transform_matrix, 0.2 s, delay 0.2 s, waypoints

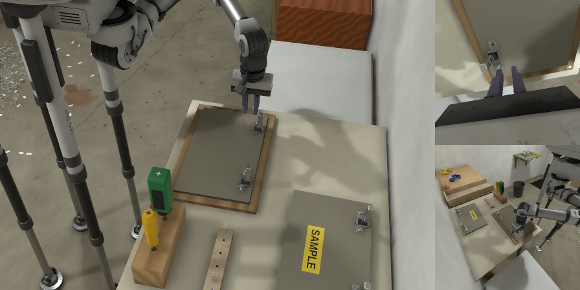R 609 44 67, 0 0 -100, -100 -1 0, 19. Base. Camera 757 -1049 999, -16 70 -70, 98 22 0
matrix: 0.007 -1.000 0.002 0.609 -1.000 -0.007 0.001 0.044 -0.001 -0.002 -1.000 0.067; gripper: 0.019
base: 0.000 0.000 0.000

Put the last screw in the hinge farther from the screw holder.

matrix: 0.011 -1.000 -0.001 0.589 -1.000 -0.011 0.000 -0.094 0.000 0.001 -1.000 0.077
